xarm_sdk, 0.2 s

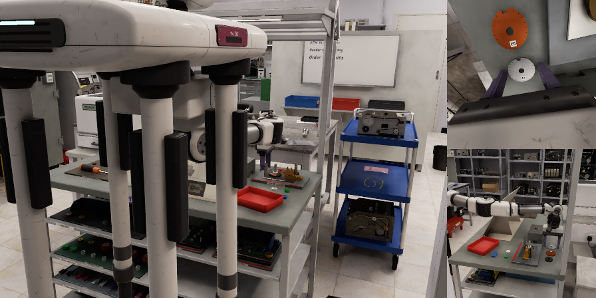R 928 8 13, 0 -1 -100, -100 2 0, 65. Base. Camera -631 -473 514, 89 39 -25, 41 -91 1
arm.set_servo_cartesian([928.3, 7.9, 13.3, -179.8, -0.5, -91.0])
arm.set_gripper_position(504)
base.move(0.0, 0.0, 0.0)

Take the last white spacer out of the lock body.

arm.set_servo_cartesian([928.0, 7.5, 25.3, -179.8, -0.5, -91.0])
